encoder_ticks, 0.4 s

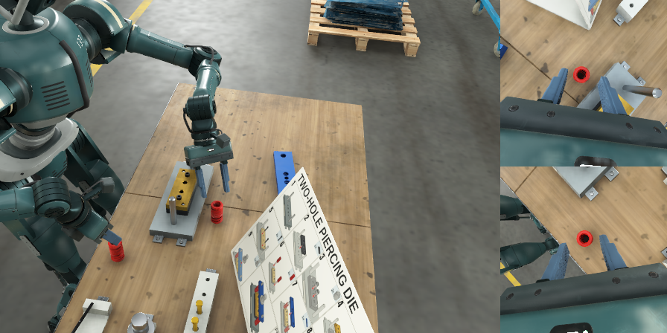R joints 72 82 -80 127 -82 62 -32, 362 -242 104, 12 44 -89, 96 -29 -1, 50. L joints 70 24 -74 98 -120 71 24, 521 -9 100, 36 -37 -86, -72 -69 0, 50. Torso joints 377. Base. Camera 876 -784 925, -24 71 -66, 93 37 6
2865,2975,1143,3493,1114,2756,1687,50,2843,2326,1203,3160,684,2854,2325,50,377,0,0,2048

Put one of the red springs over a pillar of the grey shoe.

2861,2973,1140,3492,1109,2753,1686,50,2842,2325,1202,3158,684,2853,2323,50,377,0,0,2048
